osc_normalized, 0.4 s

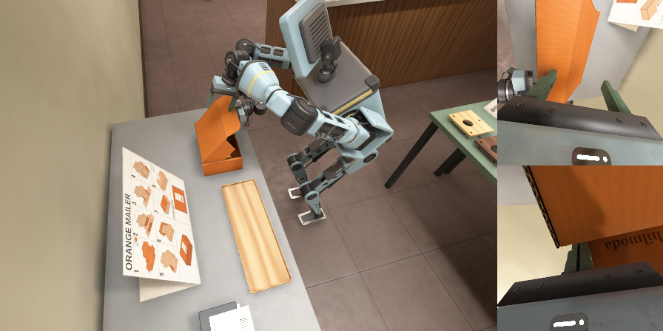R 581 -124 116, 100 -2 -6, 3 100 1, 2. L 589 -9 266, 39 1 -92, 92 -2 39, 84. Base. Camera 706 850 1000, -17 -58 -80, -96 27 1

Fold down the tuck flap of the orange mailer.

[0.000, 0.000, 0.000, 0.000, 0.000, 0.000, 0.99, -0.018, 0.001, -0.281, -0.006, 0.091, 0.000, -0.55, 0.000, 0.000, 0.000]
